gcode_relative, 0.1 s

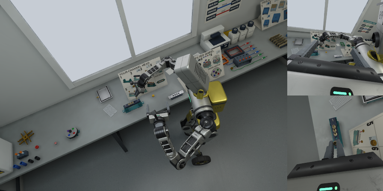R 515 -267 177, 50 15 -85, 28 -96 0, 11. L 346 97 559, -5 -97 -25, -100 5 3, 110. Base. Camera 349 713 1629, 6 -55 -83, -98 12 -15

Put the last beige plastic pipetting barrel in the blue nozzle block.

T1 G91 G1 X4.1 Y1.2 Z-2.6 A0.0 B0.0 C0.0 S0.0
